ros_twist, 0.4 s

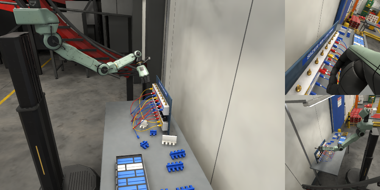R 761 158 274, 29 1 -96, -6 -100 -3, 0, tips 22 47 128, 25 62 130, 8 53 83, -13 50 73. Base. Camera 387 -1327 885, 19 88 -43, 98 -21 1

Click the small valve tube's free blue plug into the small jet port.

twist: {linear: {x: -0.022, y: -0.052, z: -0.017}, angular: {x: 0.01, y: -0.05, z: -0.06}}
gripper: {position: 0.000}
thumb: {thumb_x: -0.003, thumb_y: -0.025, thumb_z: 0.007}
index: {index_x: -0.004, index_y: 0.030, index_z: 0.005}
middle: {middle_x: 0.000, middle_y: 0.000, middle_z: 0.008}
ring: {ring_x: 0.000, ring_y: -0.002, ring_z: 0.008}
cmd_vel: {linear: {x: 0.000, y: 0.000}, angular: {z: 0.000}}
